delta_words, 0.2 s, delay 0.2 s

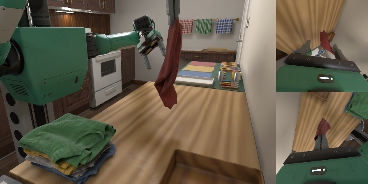R 103 -21 589, 8 100 -3, -98 7 -18, 4. L 74 125 788, 25 68 -69, 65 -65 -39, 80. Base. Camera 352, 0 32 95, 100 1 0

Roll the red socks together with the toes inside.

R right 9 up 21 near 2 ccw 5 close 3 L left 3 down 1 near 7 tipnear 5 ccw 3 tipleft 3 open 3 B500500500
